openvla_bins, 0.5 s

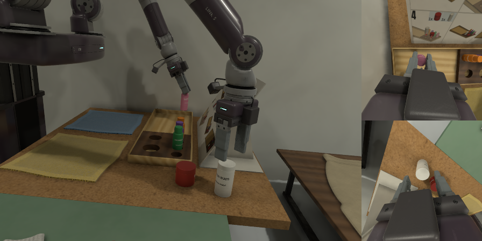R 118 70 570, -7 95 31, -74 16 -65, 64. L 24 -131 1044, 41 89 18, -22 28 -93, 23. Base. Camera 1134, 8 -95 -31

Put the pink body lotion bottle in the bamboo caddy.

128 128 128 128 128 128 174 80 149 51 123 176 145 47 128 128 128
